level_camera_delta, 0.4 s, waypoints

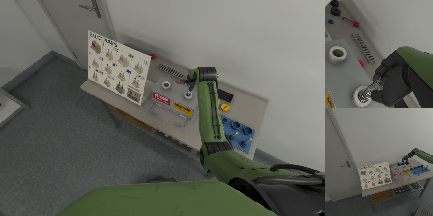R 143 635 495, 0 100 0, 0 0 100, 17, tips 15 31 124, 24 62 125, 6 64 125, -10 43 56. Base. Camera 865, 0 87 50, 100 0 0

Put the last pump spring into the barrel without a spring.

R500504500500500500485t501520493i498492497m500488495r500500500 B500500500
